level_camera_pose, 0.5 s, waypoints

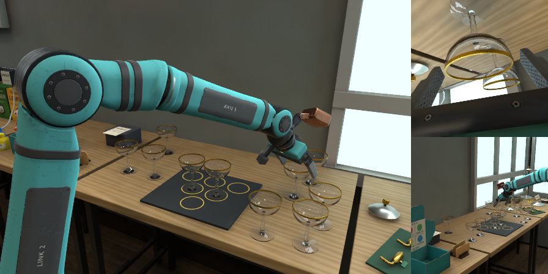R 296 433 910, 49 80 35, -58 0 81, 110. Camera 540, 0 34 94, 100 -1 0
R574608478549580535442500581110

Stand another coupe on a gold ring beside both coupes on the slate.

R574608478549580535442500581080
